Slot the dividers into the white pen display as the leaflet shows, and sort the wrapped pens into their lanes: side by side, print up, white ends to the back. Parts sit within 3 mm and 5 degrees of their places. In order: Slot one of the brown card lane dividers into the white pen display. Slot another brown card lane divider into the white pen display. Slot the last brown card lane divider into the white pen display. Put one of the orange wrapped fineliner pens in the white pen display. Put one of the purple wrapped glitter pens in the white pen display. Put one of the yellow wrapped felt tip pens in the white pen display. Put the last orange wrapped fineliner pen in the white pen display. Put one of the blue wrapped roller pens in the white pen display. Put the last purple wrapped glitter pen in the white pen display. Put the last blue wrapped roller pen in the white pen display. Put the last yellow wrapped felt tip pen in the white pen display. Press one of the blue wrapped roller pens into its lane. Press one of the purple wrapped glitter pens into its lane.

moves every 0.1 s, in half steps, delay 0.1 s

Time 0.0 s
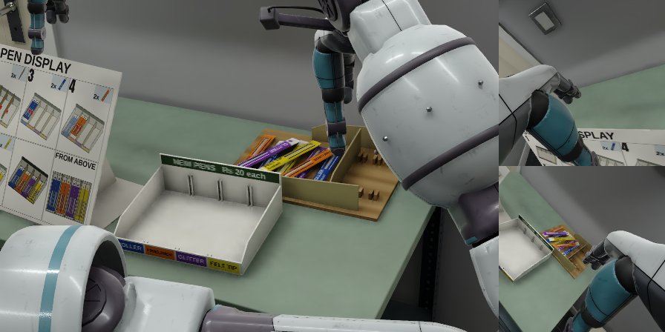C531 R522630493500600501506499600119t521486652i530630654m506630655e565653395 L404635592500600500494500400119t522514652i530370654m506370654e300622533

hold
B502503499
B506509498
B511518496
B515526494
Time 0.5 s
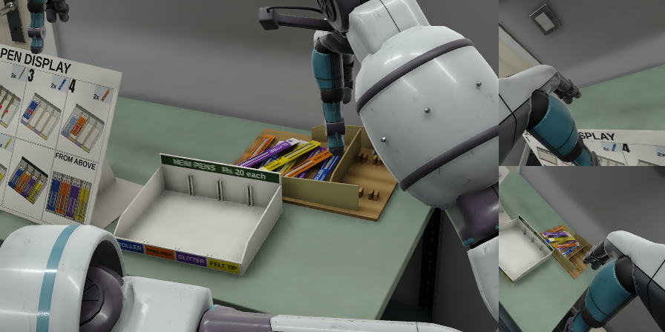C531 R520630494499600501507499600119t521486652i530630654m506630655e562653396 L403634593499600500493500400119t522514652i530370654m506370654e298622536

B518529493
B517528494
B514523495
B509514497
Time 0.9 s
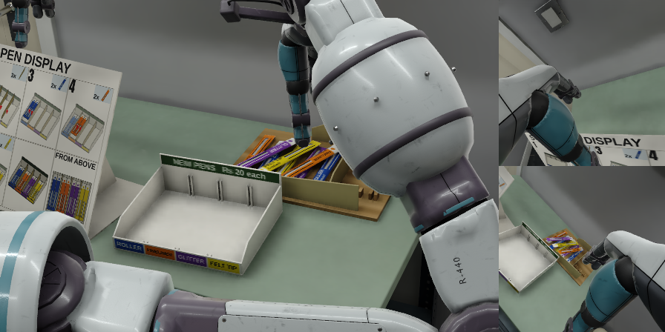C531 R510630500500600500509500600119t521486652i530630654m506630655e551653401 L394635602500600499491499400119t522514652i530370654m506370654e289622545

hold
hold
hold
hold
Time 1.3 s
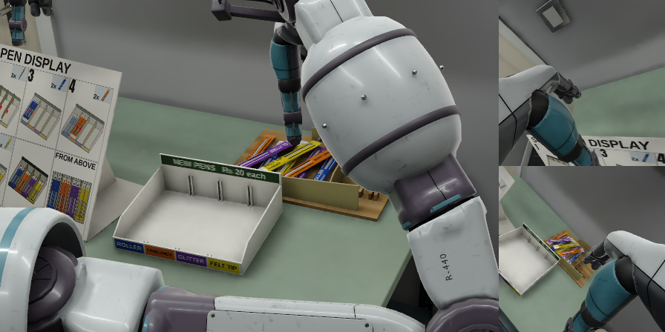C531 R510630500500600501509500600119t521486652i530630654m506630655e550653402 L394634602500600500491500400119t522514652i530370654m506370654e289622546

hold
hold
hold
hold
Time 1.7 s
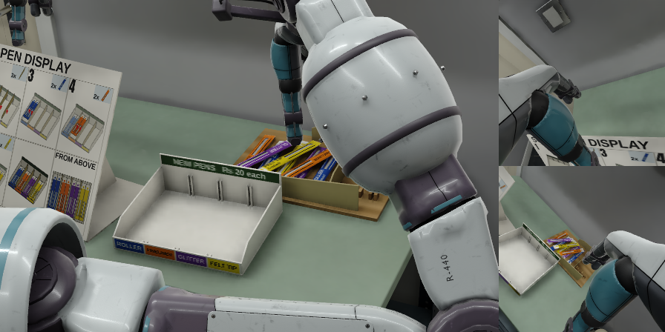C531 R509630501500600500509500600119t521486652i530630654m506630655e550653402 L394635602500600500491499400119t522514652i530370654m506370654e289622546

R507512517500492500500t500501500i500499500m500499500
R512524538500484500500t500504501i500496501m500496500
R518538561500476500500t500507501i500493501m500492500
R522546577503468501500t500510501i500491501m500490500
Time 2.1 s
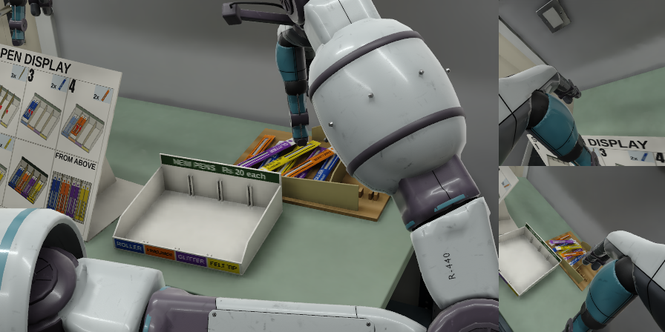C531 R511634507500600500499500600115t521490653i530625655m506626654e551653403 L394635602500600500491500400119t522514652i530370654m506370654e289622546

R526552587503464501500t500511500i500490500m500489500
R528554590503464501500t500511500i500490500m500489500
R528556590503464501500t500511500i500490500m500489500
R528556590506462501500t500511500i500490500m500489500
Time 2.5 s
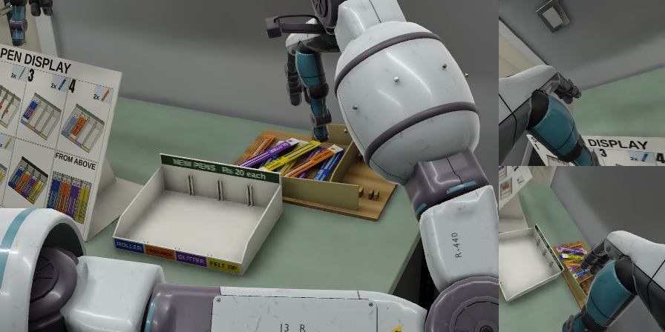C531 R516645525499600501473499596088t522504653i530612655m506612654e552653410 L394635602500600500491500400119t522514652i530370654m506370654e289622546

R528556590506462501500t500511500i500489500m500489500
R528556590503464501500t500511500i500490500m500489500
R528556590503464501500t500511500i500489500m500489500
R528556590503464501500t500510500i500489500m500489500
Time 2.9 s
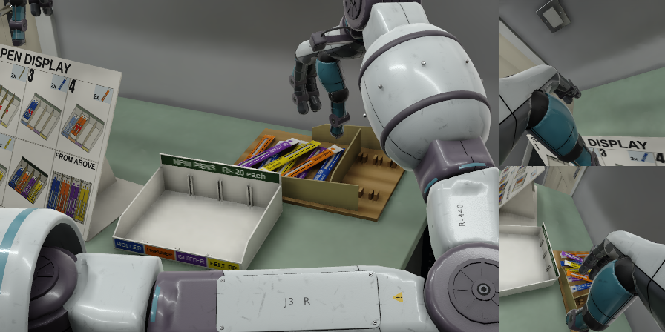C531 R522656544498600502449497586061t522517653i530599655m506599655e553651422 L394635602500600500491500400119t522514652i530370654m506370654e289622546

R528554590503462501500t500509500i500489500m500489500
R526554591503462501500t500509500i500489500m500489500
R526554591503464501500t500509500i500489500m500488500
R526556591503464501500t500509500i500494500m500493500
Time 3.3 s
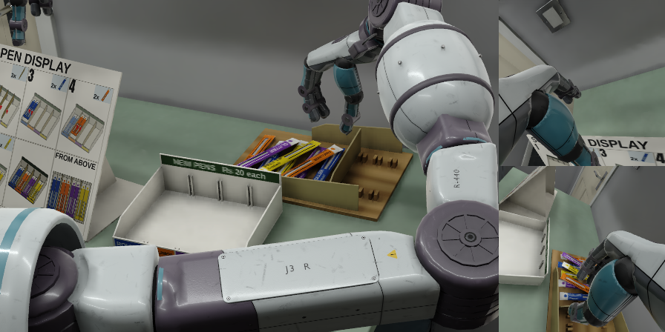C531 R527667563496600503428495569036t522528653i530585655m506585655e552650440 L394635602500600500491500400119t522514652i530370654m506370654e289622546

R528554590503464501500t500510500i500494500m500495500
R527552588503464501500t500501499i500496499
R525552582500466500500t501509498i500489498m500495499
R521552573500470500500t500501500i500498500m500498500
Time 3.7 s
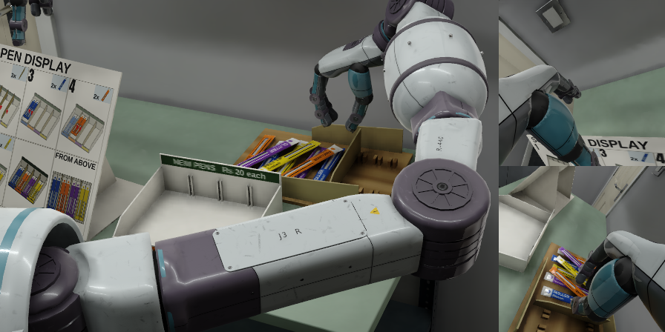C531 R532676579494600503414493551024t522535653i530579654m506580655e549649457 L394635602500600500491500400119t522514652i530370654m506370654e289622546

R514544549502480499500t500501500i500499500m500499500
R506536523t500509498i500495499m500496499
R502520503501498497500t499500500i500502500m500501500
R502506499t500503500i500499500m500499500
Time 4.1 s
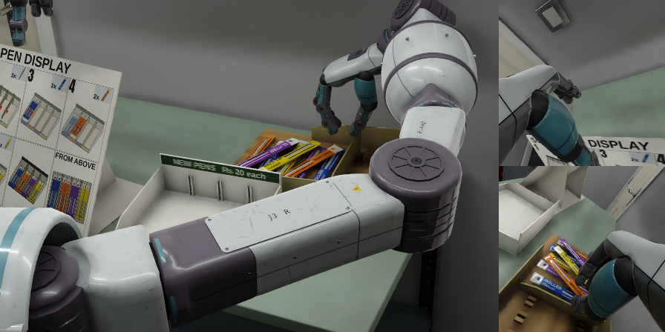C531 R534686588493600503409493540012t522542651i530573654m506576654e544650472 L394635602500600500491499400119t522514652i530370654m506370654e289622546

Rt499495502i500505501m500502501
Rt500497501
Rm500501500
hold
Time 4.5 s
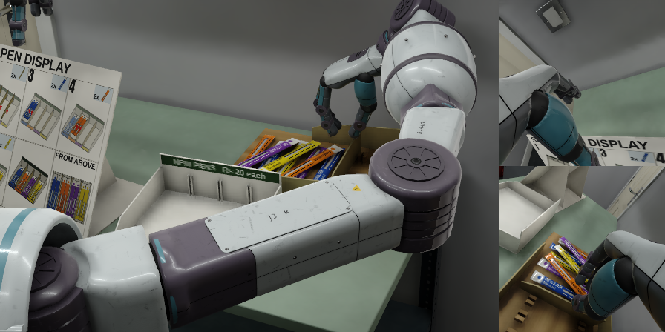C531 R534686588494600503409493540019t521538653i530578655m506578655e544650472 L394635602500600500491500400119t522514652i530370654m506370654e289622546

R501510497
R500530493500502500500
R502546492
R502550492
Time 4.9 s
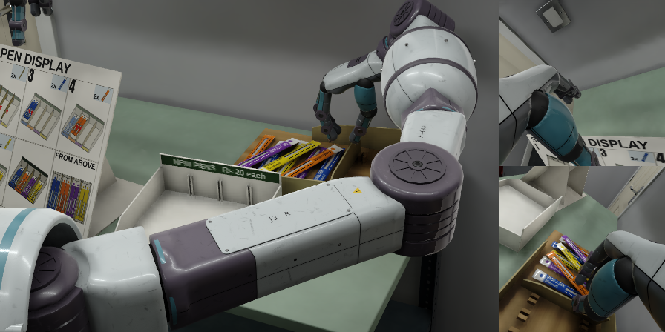C531 R534691587494600503409493541020t521538653i530578655m506578654e545651470 L394635602500600500491500400119t522514652i530370654m506370654e289622546

R501544494e504502488
R501538497e503492493
R500526500e501490497
R500514500
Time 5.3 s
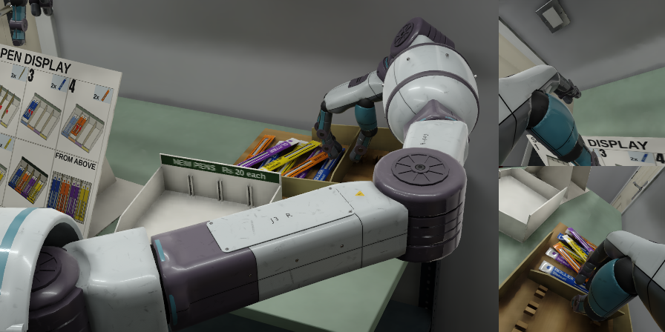C531 R534699586494600503409493541020t521538653i530578655m506578654e546651469 L394635602500600500491500400119t522514652i530370654m506370654e289622546

hold
hold
Rt500504500i500497500m500497500
Rt500505500i500495500m500495500
Rt500505500i500495500
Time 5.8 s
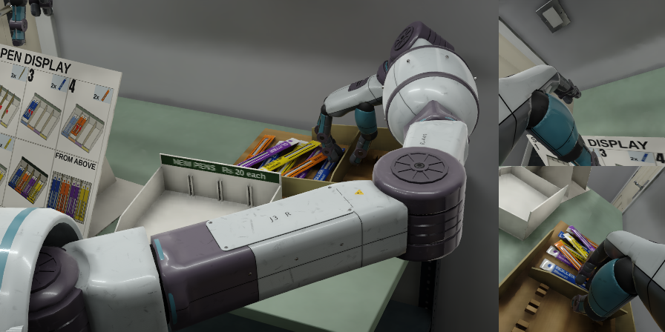C531 R534699586494600503409493541017t521539653i530577655m506577654e546651468 L394635602500600500491500400119t522514652i530370654m506370654e289622546

Rt500504500i500495500m500495500
Rt500504500i500495500m500495500
Rt500504500i500495500m500495500
Rt500504500i500494500m500495500
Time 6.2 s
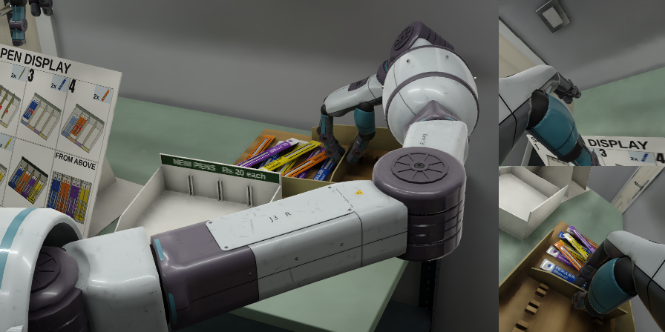C531 R534699586494600503409493541005t522545653i530570655m506570655e546651468 L394635602500600500491500400119t522514652i530370654m506370654e289622546

Rt500504500i500495500m500495500
Rt499500500i500499500m500499500
Rt500507498i500496498m500499499
Rt501514495i500492496m500497497
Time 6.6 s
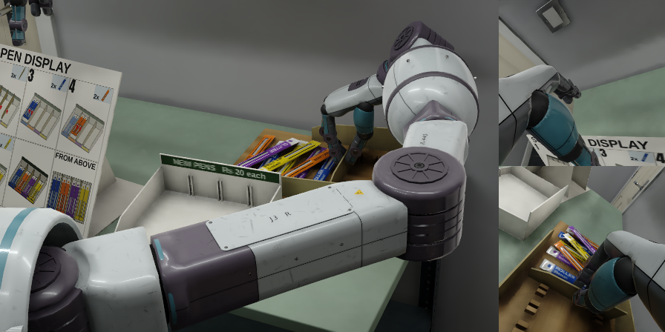C531 R534699586494600503409493541001t521546654i530567655m506567655e546651468 L394635602500600500491500400119t522514652i530370654m506370654e289622546

Rt502518493i500489495m500495497
Rt502516494
Ri499489496m501494498
Rt502516495
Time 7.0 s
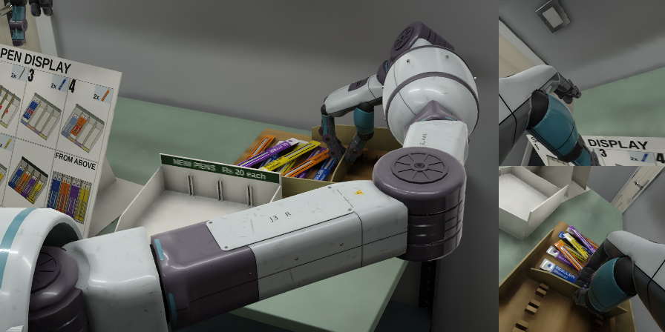C531 R534699586494600503409493541000t522548653i531566654m506567654e546651468 L394635602500600500491500400119t522514652i530370654m506370654e289622546

hold
hold
R500476500
R500450500
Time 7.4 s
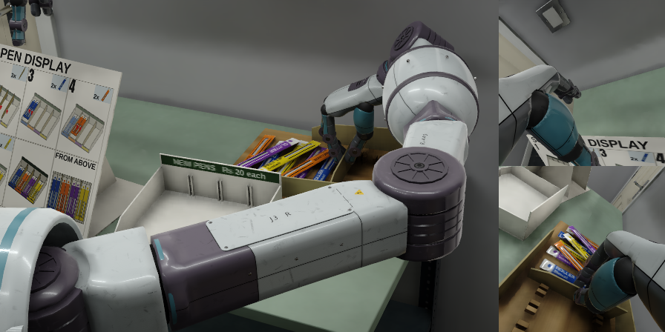C531 R534699586494600503409493541000t522548653i530566654m506567654e546651468 L394635602500600500491500400119t522514652i530370654m506370654e289622546

R498428501
R497422499
R487422495
R468430488
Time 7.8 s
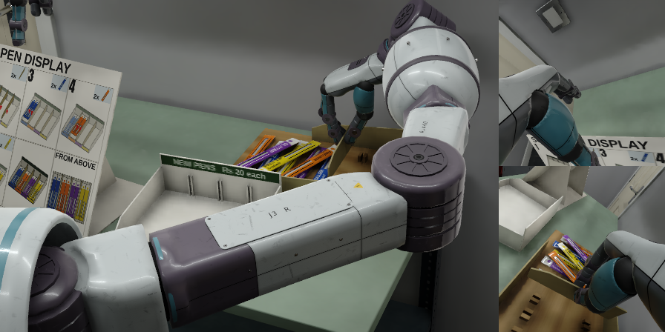C531 R534684586494600503409493541000t522548653i530566654m506567655e545646469 L394635602500600500491500400119t522514652i530370654m506370654e289622546

R437454475
R409480463500498500500e517504457
R395498456e516510453
R392500456e512508458
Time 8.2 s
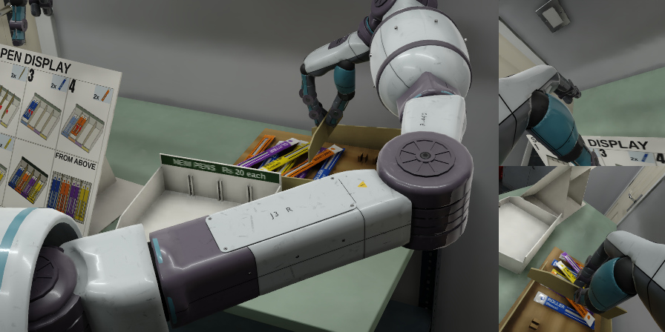C531 R520676580495600503409494540000t522548653i530566654m506567655e548645462 L394635602500600499491499400119t522514652i530370654m506370654e289623546

R393500457499498503500e512506465
R392502456e507506471
R392502456499498503500e506504477
R392500456e504500481
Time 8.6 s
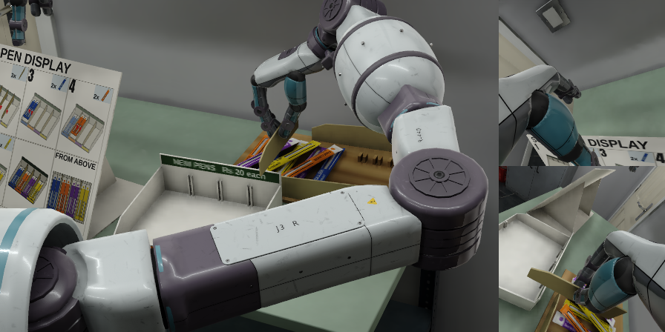C531 R498676571495600503408494540000t522548653i530566654m506567655e549646455 L394635602500600499491499400119t522514652i530370654m506370654e289622546

R392500456499496503500e504502488
R392500456
R392502456
R393500457499498503500
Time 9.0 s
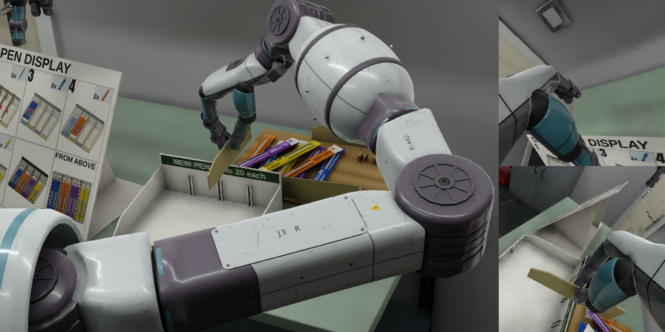C531 R476676562495600502408494538000t522548653i530566654m506567655e550645454 L394635602500600499491499400119t522514652i530370654m506370654e289622546

R396500458
R402502460e497498514
R429506471501498502500
R457510483
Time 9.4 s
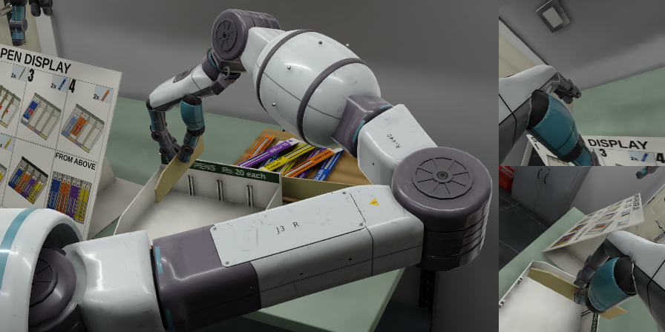C531 R456677553495600502407494537000t522548653i530566654m506567655e549644456 L394635602500600500491499400119t522514652i530370654m506370654e289622546

R484508494
hold
R500502500
hold
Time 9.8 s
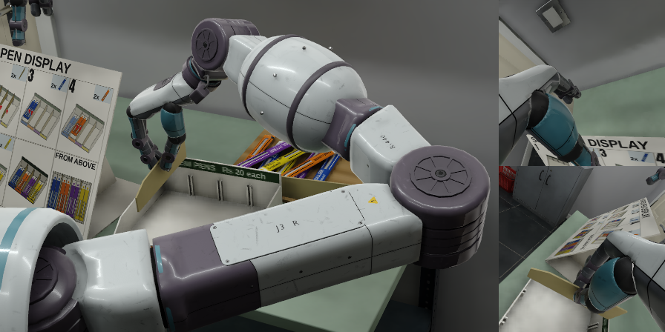C531 R453678552494600503407494537000t522548653i530566654m506567655e549644456 L394635602500600500491499400119t522514652i530370654m506370654e289622546

R500500500
hold
R504506502
R508518504499500503500
R511528505
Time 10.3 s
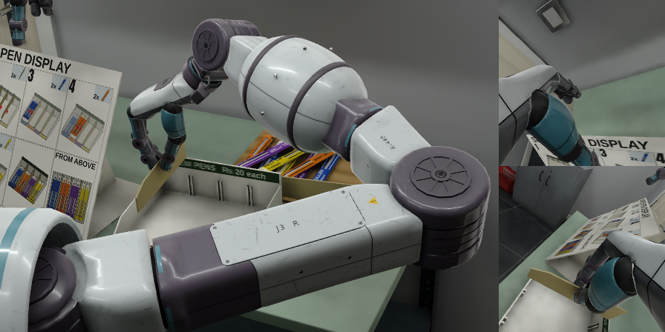C531 R453679552494600503407493537000t522548653i530566654m506567655e549645456 L394635602500600500491500400119t522514652i530370654m506370654e289622546

R508532504
R503530501500502500500
R500526500
R500518500
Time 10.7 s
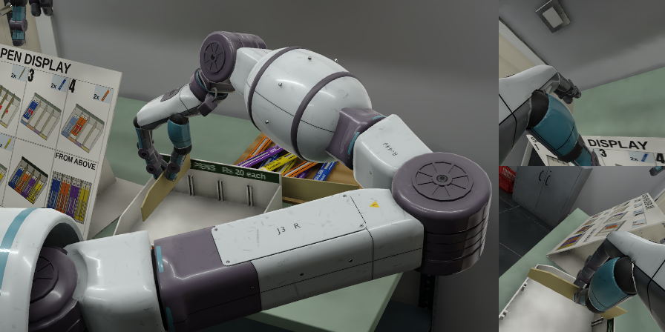C531 R454685553493600502408492537000t522548653i530566654m506567655e550646455 L394635602500600500491500400119t522514652i530370654m506370654e289622546

hold
hold
hold
R498502501500498500500t503516494m500494497
R497504502499498498500
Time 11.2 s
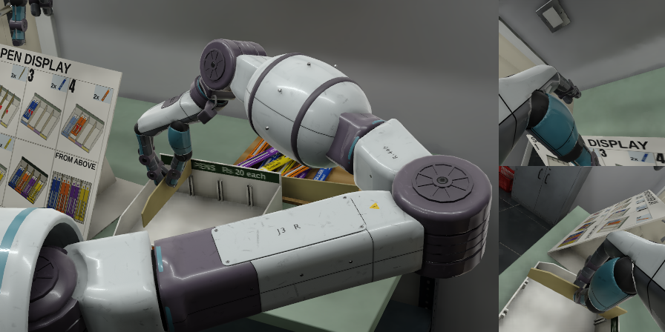C531 R454687553493600502408492538000t522548653i530566654m506567655e550647455 L394635602500600500491500400119t522514652i530370654m506370654e289622546

R497504502
hold
hold
hold
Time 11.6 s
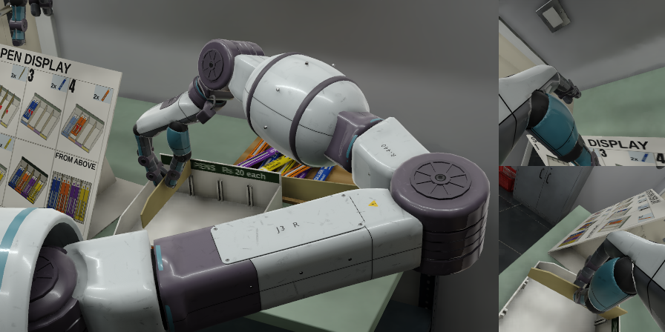C531 R454687553493600502407493537000t522548653i530566654m506567654e549646456 L394635602500600500491500400119t522514652i530370654m506370654e289622546

R498500501498500501500
R498500501498498501500
hold
hold
hold
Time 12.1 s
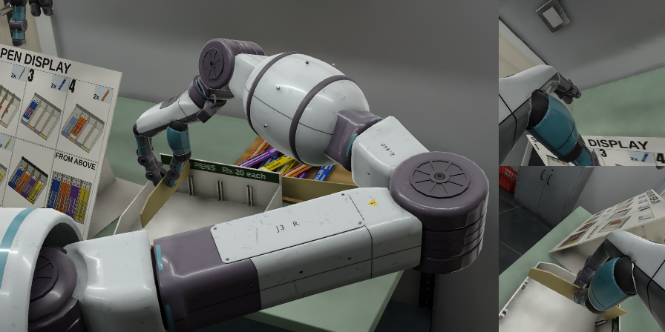C531 R454687553493600501407493536000t522548653i530566654m506567654e549646456 L394635602500600500491500400119t522514652i530370654m506370654e289622546

R500506500
R501512502498500501500
R501516502
R501514502
R500510500
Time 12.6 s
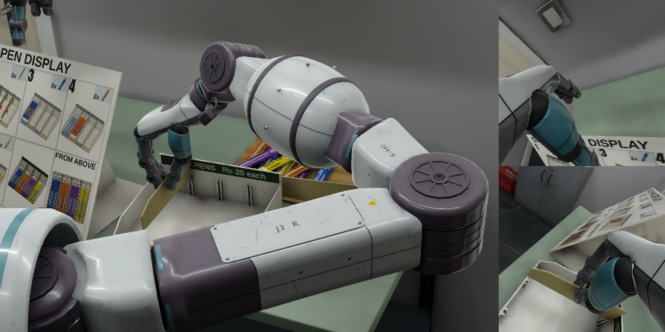C531 R454689553492600500407493536000t522548653i530566654m506567654e549647456 L394635602500600500491500400119t522514652i530370654m506370654e289622546

hold
hold
hold
R501502502
R501506502500498500500
